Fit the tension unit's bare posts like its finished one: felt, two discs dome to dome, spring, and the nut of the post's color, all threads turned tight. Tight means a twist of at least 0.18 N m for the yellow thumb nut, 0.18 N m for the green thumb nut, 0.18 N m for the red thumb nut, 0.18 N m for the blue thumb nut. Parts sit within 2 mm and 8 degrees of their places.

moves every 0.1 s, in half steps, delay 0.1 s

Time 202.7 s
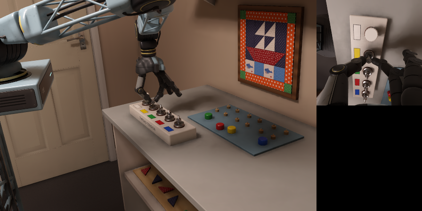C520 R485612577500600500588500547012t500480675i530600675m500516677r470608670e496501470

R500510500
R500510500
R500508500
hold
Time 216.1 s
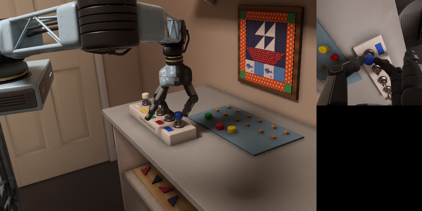C520 R509610529500600500402500519024t500475676i530606672m500522678r470594676e475516421

R499500498500582500500e500500500
R499500498500582500500
R499500498500582500500e497494497
R499500498500582500500e497494497
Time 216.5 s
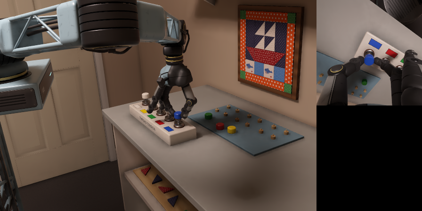C520 R509610529500600500430500572024t500475676i530606672m500522678r470594676e475515421

R499500498500582500500e500500500
R499500496500582500500
R499500496500582500500e497492497
R499500496500582500500e497496499
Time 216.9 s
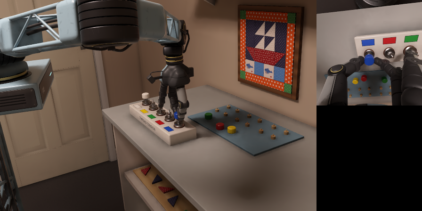C520 R509610528500600500483500599024t500476676i530606672m500523678r470594676e475513421

R497500499500582500500e500500500
R497500499500582500500
R497500499500582500500e500496500
R497500499500582500500
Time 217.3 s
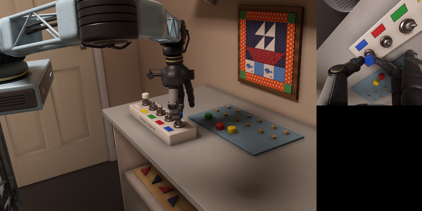C520 R509610528500600500542500591024t500476676i530606672m500523678r470594676e475513421

R497500499500582500500e497492497
R497498499500582500500e497492497
R497498499501582502500e497494497
R497500499501582502500e501496502
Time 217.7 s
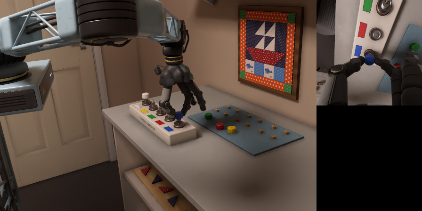C520 R509610528500600500586500550024t500476676i530606672m500523678r470594676e475511422

R496500499500582500500
R496500499500582500500e499488503
R496498499500582500500e498492501
R497498499500582500500e500498500
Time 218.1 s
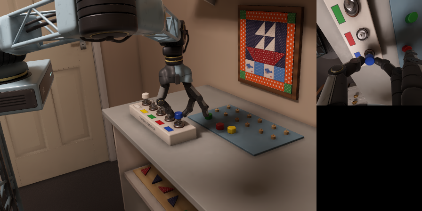C520 R509610528500600500600500492024t500476676i530606672m500523678r470594676e475509422

R498500501500582500500
R496500501500582500500e501492504
R496498501500582500500
R498498501501582502500e499492503
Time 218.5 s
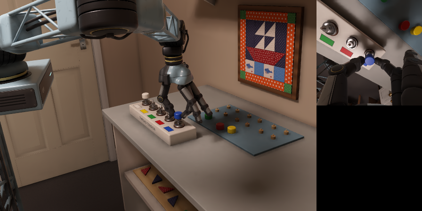C520 R509610528500600500578499437024t500476676i530606672m500523678r470594676e475507423

R498500501501582502500e500496500
R498500501500582500500e500494500
R498498501500582500500e499488503
R498498501500578500500e499490503
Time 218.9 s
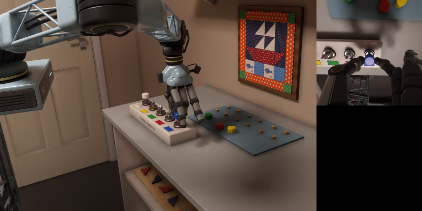C520 R509610528500600500528500404024t500476676i530606672m500523678r470594676e475506424

R498500501500550500500
hold
hold
hold
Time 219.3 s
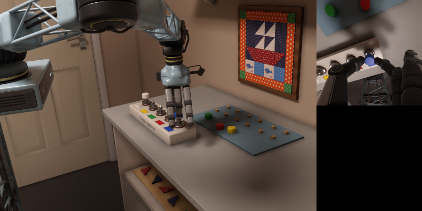C520 R509610529500600500506500400024t500476676i530606672m500523678r470594676e475505424

R497498499500494500500t500504499i500501499m500492498
R499498498500488500500t500501500i500501500m500499500
R499500498500474500500t500499500m500501500
R499500498500458500500i500502499e498508494
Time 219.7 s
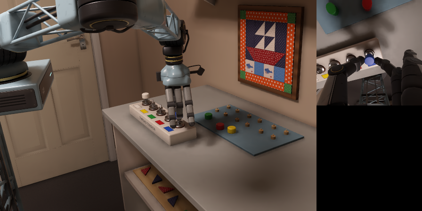C520 R509610528500600500515500401026t500475676i530605672m500524679r470594676e475505424

R499500498500438500500t500499500m500501500e500516494
R502500499500424500500i500499501m500501500
R501500502500416500500t500496499i500499500m500504499e501510496
R500500500500416500500
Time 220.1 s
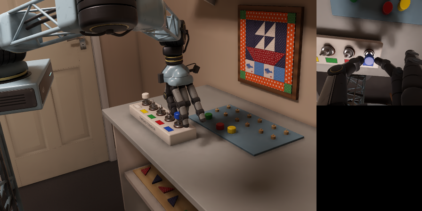C520 R509610528500600500562500422029t500473676i530606672m500526678r470594676e475507423

R499500498500416500500i500502499m500503500r500502499e499512496
R500498500500416500500t500498500i500508495r500511494e501514496
R499500503500416500500i500515490r500517491
R500500500500416500500i500511492m500499500r500517490e499506498
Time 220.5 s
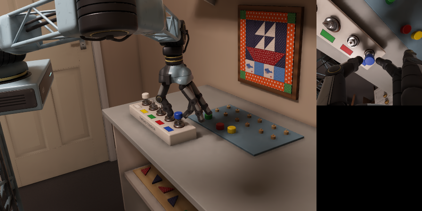C520 R509610528500600500596500472035t500470676i530608670m500529678r470603672e475509422

R500500500500416500500i500513490r500516490e499512498
R500498500500418500500i500510491r500513490e499510498
R500500500500418500500i500509492r500511492e503510501
R498500501500416500500i500506495r500507494e503510501
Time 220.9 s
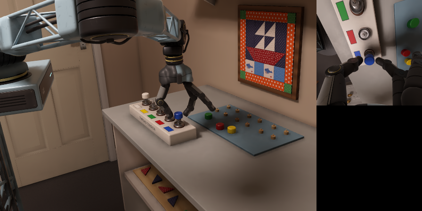C520 R509610528500600500595500532035t500470676i530621660m500528678r470620660e475511422

R500500500500416500500e499504498
R499500498500416500500r500501499e499506498
R500500500500416500500r500504496e499506496
R500500500499418498500r500505496e503510501
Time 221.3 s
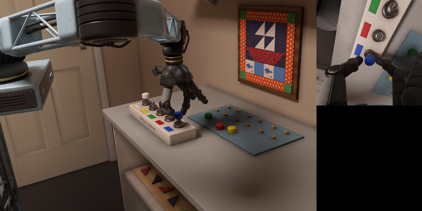C520 R509610528500600501558500582035t500470676i530625657m500528678r470621660e475512421

R500500500499418498500
R500498500500416500500e500506500
R500500500498416501500r500501499e502510499
R500500500500416500500
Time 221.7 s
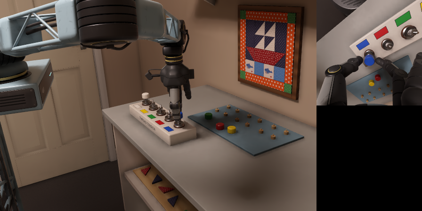C520 R509610528500600500500500600035t500470676i530625657m500528678r470625657e475514421

R500500500500416500500e500502500
R499500498500418500500e500510500
R500500500500418500500
R500500500499416498500e499502498
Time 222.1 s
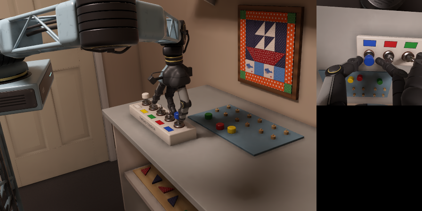C520 R509610528500600500443499582035t500470676i530625657m500528678r470625657e475515421

R500500500499416498500e499506498
R500500500500418500500e499506498
R500500500498418501500e502506499
R500500500498416501500
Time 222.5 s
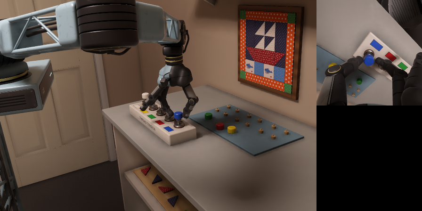C520 R509610528500600500406500534035t500470676i530625657m500528678r470625657e475516420

R500500500500416500500e500504500
R500500500500418500500e499508496
R500500500500418500500e499506496
R501500502500416500500e499502498
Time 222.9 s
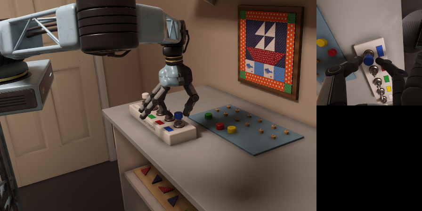C520 R509610528500600500404500473035t500470676i530625657m500528678r470625657e475517420

R500500500500416500500e499502498
R500498500500416500500e499504496
R500500500500418500500e502508499
R500500500500422500500
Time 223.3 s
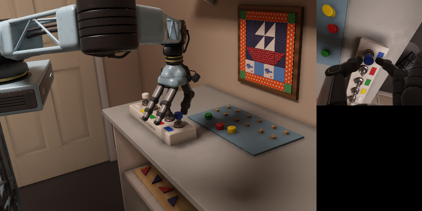C520 R509610528500600500437500422035t500470676i530625657m500528678r470625657e475518420

R500500500499450498500e500500500
hold
hold
hold
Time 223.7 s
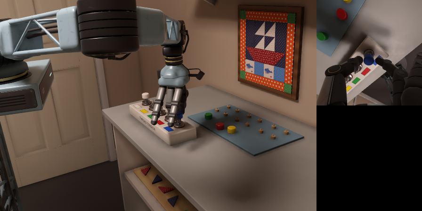C520 R509610528500600500456500410035t500470676i530625657m500528678r470625657e475518420

R500500500500504500500t500501500m500498500
R502500499500506500500t500505500m500495500
R502500499500512500500m500495500
R500498500500520500500m500495500
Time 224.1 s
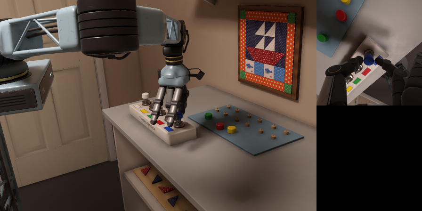C520 R509610528500600500451500413029t500472676i530625657m500525678r470625657e475518420

R500500500500538500500t500499500m500495500e500500500
R500500500500558500500t500499500m500495500
R500500500501572502500t500504499i500499501m500495498r500499501e500500500
R498500501500578500500t500509498i500496504m500490496r500495504e499500498
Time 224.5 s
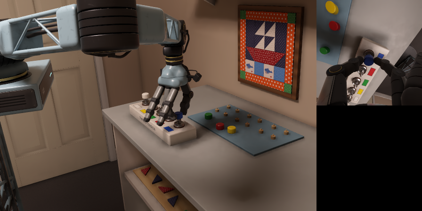C520 R509609528500600500422500437027t500472676i530625657m500523679r470625657e475517420

R499500503500580500500t500511497i500492507m500485494r500493506
R500500500500582500500i500491507r500493506e500496500
R500500500500582500500t500510497i500492507m500485495r500492506e499500496
R500498500502582499500i500492506r500492506e500502500
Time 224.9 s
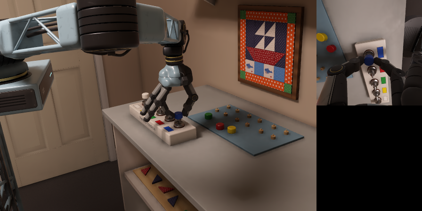C520 R509610528500600500400500492024t500474676i530615665m500522678r470617663e475517420

R500498500500582500500i500492505r500492506
R500500500500582500500i500492505r500492505e501496502
R500500500500580500500i500493504r500492505
R500498500500580500500i500492505r500493504e499500498
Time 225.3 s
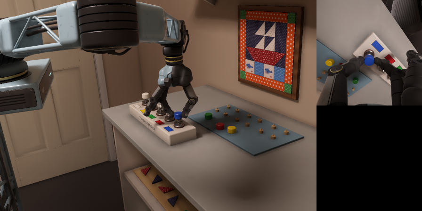C520 R509610528500600500413500550024t500475676i530607670m500522678r470607670e475516421

R500498500500582500500i500492504m500485495r500492504
R500500500500582500500e500498500
R500500500500582500500r500494503
R500498500500582500500i500496502r500494503e497492499
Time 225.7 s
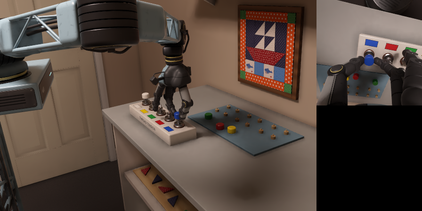C520 R509610528500600500457500590024t500475676i530599675m500522678r470600674e475515421

R499498498500582500500e497492497
R499498498500582500500e500500500
R499500498500580500500
R500500500500580500500e501494502
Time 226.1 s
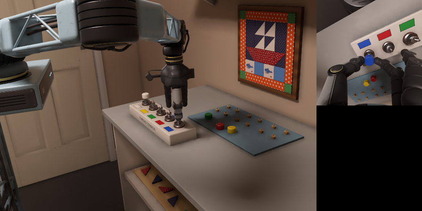C520 R509610528500600500515500599024t500475676i530596676m500523678r470595676e475513421

R500498500500582500500
R500500500500582500500e500496500
R499500498500582500500
R499500498500582500500e497494499
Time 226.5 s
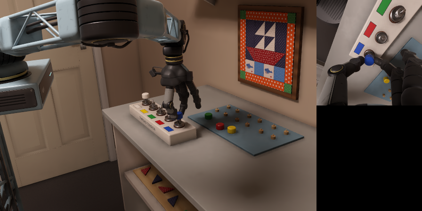C520 R509610528500600500568500573024t500476676i530595676m500523678r470595676e475512422

R499498498500582500500e497494499
R499498498500582500500e501498502
R499500498500582500500
R499500498500582500500e498488501
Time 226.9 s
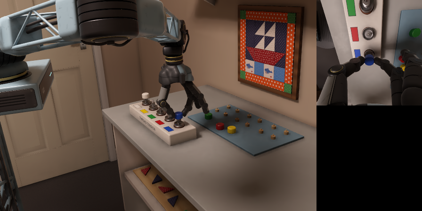C520 R509610529500600500598500521024t500475676i530595676m500522678r470595676e475511422

R499498498500582500500e499494503
R499498498501582502500
R499500498501582502500e501494504
R499498498500580500500
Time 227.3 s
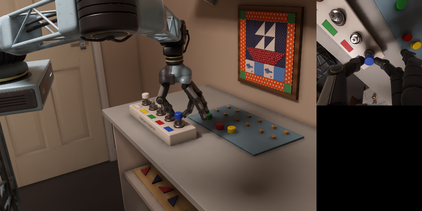C520 R509610529500600500592500462024t500475676i530595676m500522678r470595676e475509422

R499498498500580500500e499490503
R497498499500582500500e498494501
R497498499500582500500
R497498499500582500500e499488503
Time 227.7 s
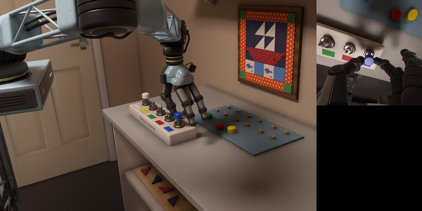C520 R509610528500600500555500416024t500475676i530595676m500522678r470595676e475507423

R497498499500582500500e501496502
R497500499500576500500
R497500499500548500500
R497498499500518500500
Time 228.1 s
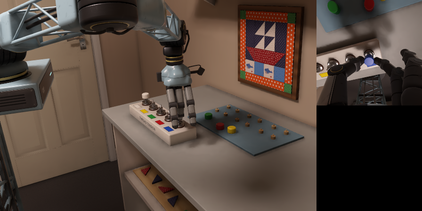C520 R509610528501600500507500400024t500475676i530595676m500522678r470595676e475505424

hold
hold
R498498501501494502500t500507498i500499500m500488496
R498498501501488502500t500502499m500496499
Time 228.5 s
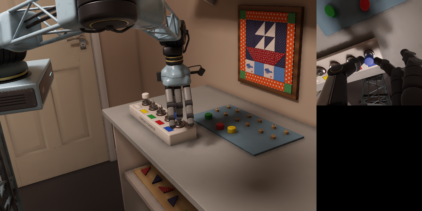C520 R509610528500600500507500400024t500475676i530595676m500522678r470595676e475505424

R498500501500474500500t500499500i500501500m500501500e499506498
R498500501500458500500i500501500
R498500501500438500500t500499500e501514496
R500500500500424500500t500499500m500500499
